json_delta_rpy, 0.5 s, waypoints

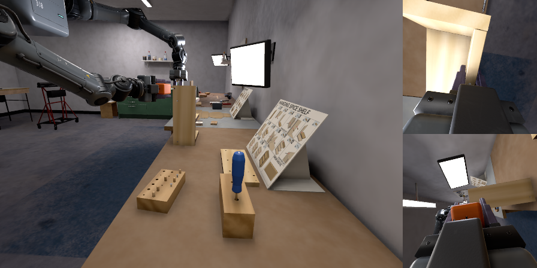R 484 -32 1174, 75 66 -5, -1 -5 -100, 46. L 545 266 1137, -7 -29 -95, -97 23 0, 22. Base. Camera 487 -873 1227, 16 95 -28, 99 -17 2

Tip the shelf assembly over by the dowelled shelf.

{"right": {"position": {"x": 3.5, "y": 4.9, "z": 2.9}, "rotation": {"roll": 0.1, "pitch": 0.0, "yaw": 0.1}, "grip": 0.38}, "left": {"position": {"x": 1.3, "y": 0.1, "z": 1.4}, "rotation": {"roll": -0.1, "pitch": -0.2, "yaw": -0.1}, "grip": 0.00}, "base": {"forward": 0.2, "left": 0.0, "turn_left": 0.0}}
